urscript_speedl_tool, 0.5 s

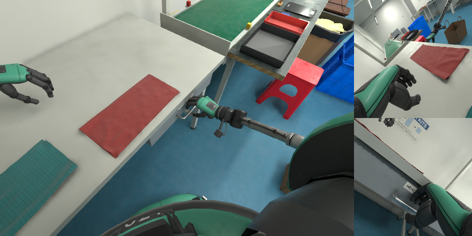R 92 618 445, -47 82 34, -65 -58 50, 34, tips 15 22 124, 21 71 125, 4 71 125, -13 72 122, -28 74 109. L -414 401 330, 14 98 10, -81 17 -56, 30, tips 15 -24 124, 21 -70 125, 4 -69 125, -12 -70 121, -27 -72 109. Base. Head -20 52. Camera 1307, 3 84 54, 100 -3 0

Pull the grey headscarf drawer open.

speedl(in_tool([0.001, 0.000, 0.021, 0.00, 0.00, 0.00]), a=5) # right
rq_move(169) # right
set_thumb([0.000, 0.005, 0.000]) # right
set_index([0.000, -0.005, 0.000]) # right
set_middle([0.001, -0.006, 0.000]) # right
set_ring([0.000, -0.006, -0.001]) # right
set_little([0.000, -0.005, 0.000]) # right
speedl(in_tool([0.000, 0.000, 0.000, 0.00, 0.00, 0.00]), a=5) # left
rq_move(175) # left
set_thumb([0.000, 0.000, 0.000]) # left
set_index([0.000, 0.000, 0.000]) # left
set_middle([0.000, 0.000, 0.000]) # left
set_ring([0.000, 0.000, 0.000]) # left
set_little([0.000, 0.000, 0.000]) # left
set_base([0.000, 0.000, 0.000])
set_head([0.00, 0.00])
